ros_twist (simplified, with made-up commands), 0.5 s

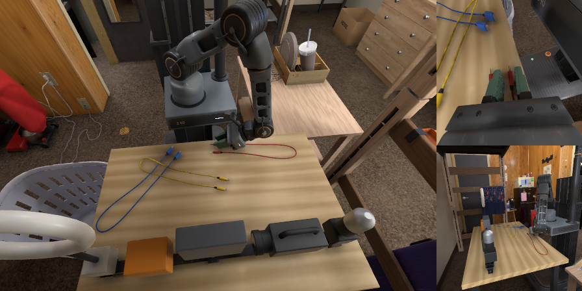R 298 97 25, -16 -84 -52, -98 19 0, 23. Base. Camera 785 2 667, -59 11 -80, 18 98 0

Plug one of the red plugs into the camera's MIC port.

twist: {linear: {x: 0.000, y: 0.000, z: -0.004}, angular: {x: 0.00, y: 0.00, z: 0.00}}
gripper: {position: 0.000}
cmd_vel: {linear: {x: 0.000, y: 0.000}, angular: {z: 0.000}}
